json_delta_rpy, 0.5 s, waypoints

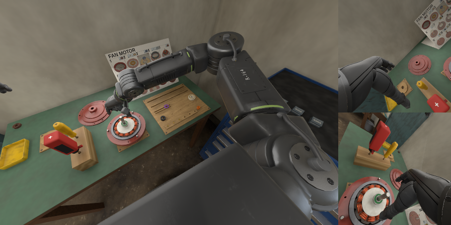R 482 31 161, 4 1 -100, 56 83 3, 59, tips 13 -10 103, 13 86 105, 5 36 63, -8 33 56, -18 33 50. L 502 271 347, 0 0 -100, -100 0 0, 81, tips 13 10 103, 18 -89 104, 3 -90 105, -11 -90 102, -24 -88 86. Base. Camera 120 -33 565, 53 -27 -80, -46 -89 0

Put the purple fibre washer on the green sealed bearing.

{"right": {"position": {"x": 8.8, "y": -39.1, "z": -17.8}, "rotation": {"roll": -0.1, "pitch": 0.0, "yaw": -7.6}, "grip": 0.42, "thumb": {"thumb_x": 0.1, "thumb_y": 20.1, "thumb_z": -12.8}, "index": {"index_x": -0.9, "index_y": -13.3, "index_z": -10.5}, "middle": {"middle_x": -0.3, "middle_y": 0.4, "middle_z": 0.0}, "ring": {"ring_x": 0.0, "ring_y": 0.0, "ring_z": -0.6}, "little": {"little_x": 0.3, "little_y": 0.0, "little_z": -0.8}}, "left": {"position": {"x": 0.1, "y": 0.0, "z": -0.2}}}
